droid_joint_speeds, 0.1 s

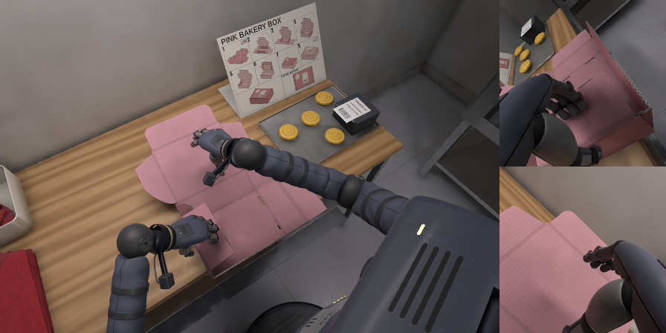R joints 45 12 -44 100 10 -80 37, 621 -16 985, 27 5 -96, 94 20 27, 96, tips 15 -12 123, 21 106 124, 4 106 126, -13 107 121, -28 104 102. L joints 27 34 -27 112 78 -89 -46, 428 118 909, 0 -7 -100, 3 100 -7, 49, tips 15 -15 124, 21 -79 125, 4 -79 125, -13 -80 122, -27 -82 109. Torso joints 712. Base. Camera 132 154 1728, 45 -29 -84, -54 -84 0

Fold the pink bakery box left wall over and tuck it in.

[0.53, -0.21, 0.18, -1.04, 0.51, 0.29, -0.47, 0.00, 0.000, 0.000, 0.000, 0.000, 0.000, 0.000, 0.000, 0.000, 0.000, 0.000, 0.000, 0.000, 0.000, 0.000, 0.000, 0.01, -0.02, 0.02, -0.02, 0.03, 0.01, 0.01, 0.49, 0.000, 0.000, 0.000, 0.000, 0.000, 0.000, 0.000, 0.000, 0.000, 0.000, 0.000, 0.000, 0.000, 0.000, 0.000, 0.001, 0.000, 0.000, 0.00]
